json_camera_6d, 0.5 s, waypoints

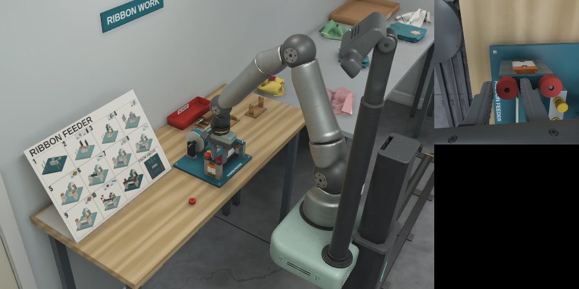R 8 49 1763, -2 81 58, -85 -32 41, 32. Base. Camera 1174, 1 -81 -58
{"arm": {"position": [0.008, 0.049, 1.763], "rotation": [-0.524, 0.487, -0.699, -0.852, -0.322, 0.414], "gripper": 0.032}, "base": [0.000, 0.000, 0.000]}

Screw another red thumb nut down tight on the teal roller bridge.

{"arm": {"position": [0.008, 0.049, 1.763], "rotation": [0.583, 0.481, -0.654, -0.812, 0.327, -0.484], "gripper": 0.032}, "base": [0.000, 0.000, 0.000]}
